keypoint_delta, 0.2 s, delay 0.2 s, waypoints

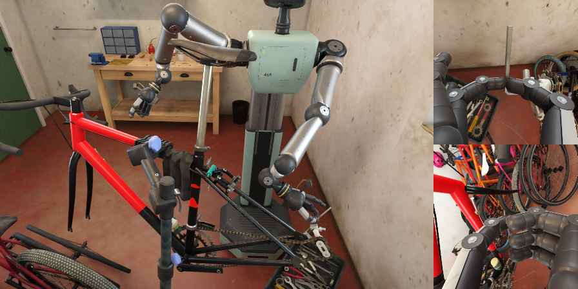R -387 554 1080, -60 63 -50, 11 68 72, 0, tips 0 0 145, 23 11 108, 0 11 108, -23 11 108. L 380 756 648, 77 48 -42, -34 -24 -91, 0, tips 0 9 129, 23 -78 145, 0 -7 131, -23 -78 145. Camera 1744, 0 55 83, 100 -1 0

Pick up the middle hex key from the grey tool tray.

R500500500499500501499500501t500500500i500500501m500500500r500500501 L499498499498500497501502505t500494495i500500500m500510496r500500500
